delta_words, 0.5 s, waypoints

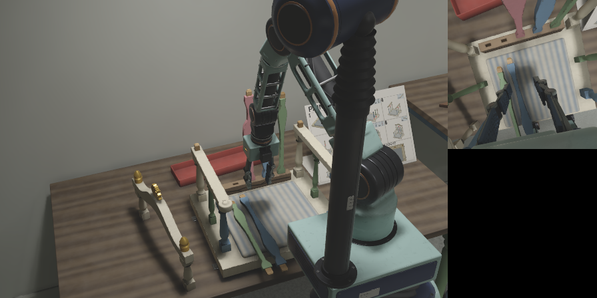R 62 1022 1330, -5 98 17, 95 -1 31, 55. Base. Camera 1169, -3 56 83, 100 5 0

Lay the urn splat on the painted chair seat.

R left 5 up 57 away 102 tipaway 33 tipleft 11 B500500500
